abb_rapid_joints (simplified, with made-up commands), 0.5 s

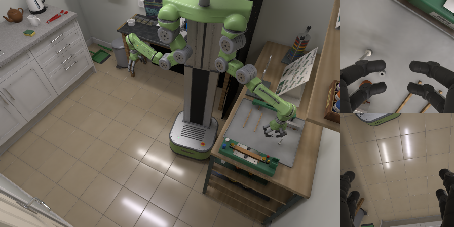R joints 101 -37 73 77 118 150 35, 21 -513 144, 0 0 -100, 95 -31 0, 126, tips 18 -74 147, 18 74 147, -18 74 147, -18 -74 147. L joints 57 -7 92 3 34 -105 82, 333 578 106, 1 1 -100, 28 -96 0, 32, tips 18 24 131, 18 -24 131, -18 -24 130, -18 24 131. Torso joints 787. Base. Camera 1269 261 1341, -57 -23 -79, -33 94 -4
T_ROB_R: MoveAbsJ [100.7,-36.9,73.5,77.1,117.9,150.5,35.1], v10, fine, tool0;
T_ROB_R: g_MoveTo 126.1;
T_ROB_R: Set_thumb [18.4,-73.9,146.7];
T_ROB_R: Set_index [18.4,73.7,146.7];
T_ROB_R: Set_middle [-18.4,73.7,146.7];
T_ROB_R: Set_ring [-18.4,-73.7,146.7];
T_ROB_L: MoveAbsJ [56.7,-7.3,92.1,2.7,33.6,-105.0,82.4], v10, fine, tool0;
T_ROB_L: g_MoveTo 31.5;
T_ROB_L: Set_thumb [18.3,23.9,130.5];
T_ROB_L: Set_index [18.4,-23.6,130.8];
T_ROB_L: Set_middle [-18.4,-23.6,130.4];
T_ROB_L: Set_ring [-18.4,23.6,130.7];
Set_torso [786.9];
Set_base [0.0,0.0,0.0];

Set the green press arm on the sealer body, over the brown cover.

T_ROB_R: MoveAbsJ [100.7,-36.9,73.5,77.0,117.9,150.5,35.0], v10, fine, tool0;
T_ROB_R: Set_ring [-18.4,-73.6,146.7];
T_ROB_L: MoveAbsJ [74.4,-30.1,96.4,24.8,35.9,-110.6,100.1], v300, fine, tool0;
T_ROB_L: g_MoveTo 39.6;
T_ROB_L: Set_thumb [18.3,27.5,130.5];
T_ROB_L: Set_index [18.4,-28.2,130.8];
T_ROB_L: Set_middle [-18.4,-28.2,130.5];
T_ROB_L: Set_ring [-18.4,28.2,130.7];
Set_base [0.0,-0.1,0.0];
